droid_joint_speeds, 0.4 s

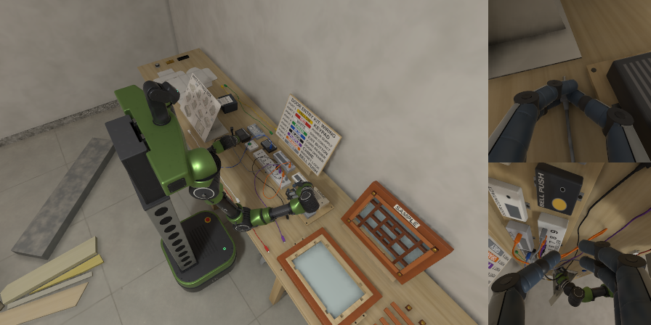R joints 31 17 107 63 -97 167, 532 -287 139, -2 64 -77, -93 -30 -23, 22, tips 0 -20 145, 12 19 147, -12 19 147. L joints -11 -10 119 -36 -66 154, 478 312 25, 13 77 -63, 95 -28 -14, 0, tips 0 4 143, 12 1 144, -12 -16 147. Torso joints 558. Base. Camera -102 -810 1360, 33 52 -79, 85 -53 0

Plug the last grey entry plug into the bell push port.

[0.35, 0.00, 0.06, 0.19, -0.28, -0.06, 0.82, 0.000, 0.000, 0.000, 0.000, 0.000, 0.000, 0.000, 0.000, 0.000, -0.14, 0.08, 0.48, 0.09, -0.32, -0.12, 1.00, 0.000, 0.034, 0.024, 0.000, -0.027, 0.016, 0.000, -0.026, 0.015, 0.001, 0.000, 0.000, 0.000]
